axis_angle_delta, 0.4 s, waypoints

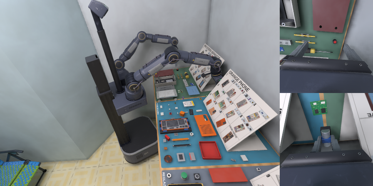R 656 -446 77, 22 -10 -97, 43 90 0, 27. L 616 73 123, 0 0 -100, 42 91 0, 110. Base. Camera -136 -1088 766, 21 79 -57, 91 -37 -19

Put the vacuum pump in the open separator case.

right position: -5.5 2.7 5.1; rotation: 0.38 0.93 0.02 0.2; gripper: 0.0
left position: 0.0 0.0 0.0; rotation: -0.94 -0.35 -0.05 0.1
base: 0.0 0.0 0.0
